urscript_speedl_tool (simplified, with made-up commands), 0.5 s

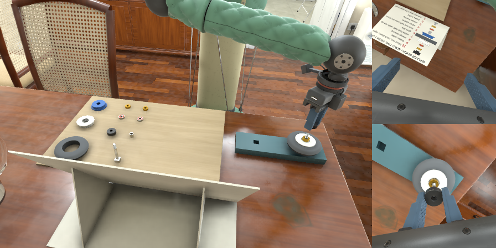R 370 455 558, 0 100 0, 82 0 57, 27. L 235 66 465, -35 90 -27, 94 33 -12, 110. Camera 578, 1 64 77, 100 -1 0

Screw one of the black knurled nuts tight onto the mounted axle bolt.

right: speedl(in_tool([0.000, 0.000, 0.058, 0.00, 0.00, 0.00]), a=5)
right: rq_move(208)
left: speedl(in_tool([0.000, 0.000, 0.000, 0.00, 0.00, 0.00]), a=5)
left: rq_move(0)
